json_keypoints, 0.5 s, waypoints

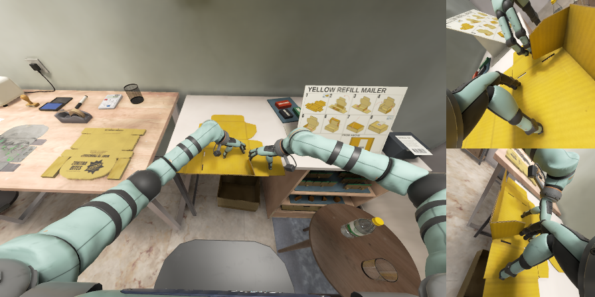R 460 -144 54, 0 2 -100, 48 88 1, 76, tips 13 -5 105, 18 84 105, 3 84 105. L 537 -39 13, 2 -2 -100, -34 94 -3, 81, tips 13 9 103, 18 -88 105, 4 -90 105. Base. Head 1 47. Camera 100 3 575, 64 2 -77, 2 -100 0
{"right": {"points": [459.6, -146.4, 174.0, 436.7, -186.6, 53.3, 482.6, -102.1, 54.7], "thumb": [12.9, -5.2, 104.8], "index": [18.0, 83.5, 105.0], "middle": [3.4, 83.8, 105.2]}, "left": {"points": [535.3, -35.7, 133.0, 520.5, 8.8, 11.6, 554.2, -85.9, 14.5], "thumb": [13.2, 9.0, 102.7], "index": [17.8, -88.0, 104.6], "middle": [3.7, -89.8, 105.3]}, "base": [0.0, 0.0, 0.000], "head": [0.024, 0.813]}

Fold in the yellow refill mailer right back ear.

{"right": {"points": [536.4, -216.0, 172.7, 463.1, -196.9, 67.8, 545.3, -146.0, 64.2], "thumb": [12.9, -5.7, 104.4], "index": [18.2, 83.9, 105.7], "middle": [3.3, 84.0, 105.2]}, "left": {"points": [537.5, -38.4, 133.1, 519.8, 9.0, 13.2, 554.3, -85.4, 13.0], "thumb": [13.9, 5.8, 103.4], "index": [17.8, -89.3, 104.5], "middle": [4.9, -91.7, 106.4]}, "base": [0.0, -0.1, 0.000]}
